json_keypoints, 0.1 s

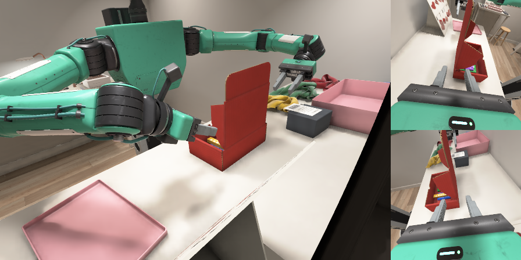R 618 -183 967, -3 86 -50, 100 1 -3, 50. L 619 199 965, -1 -87 -50, -100 -1 4, 44. Base. Camera 940 -463 1184, -69 55 -46, 66 75 -9
{"right": {"points": [621.3, -286.6, 1027.4, 583.0, -183.4, 968.2, 652.9, -182.5, 965.8]}, "left": {"points": [620.6, 302.6, 1025.2, 587.5, 198.2, 966.6, 651.2, 198.9, 964.2]}, "base": [0.0, 0.0, 0.000]}

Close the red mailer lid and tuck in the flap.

{"right": {"points": [615.8, -256.6, 1020.2, 578.5, -153.7, 960.8, 645.3, -152.2, 959.1]}, "left": {"points": [612.3, 274.9, 1018.8, 580.3, 170.5, 959.7, 644.0, 171.3, 958.1]}, "base": [0.0, -0.1, 0.000]}
